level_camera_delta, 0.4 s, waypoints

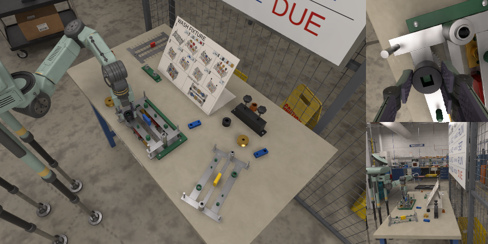R -246 874 676, 0 100 0, 91 0 40, 39. Base. Camera 958, 0 81 58, 100 0 0

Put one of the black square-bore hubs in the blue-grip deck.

R499501500500500500513 B500500500
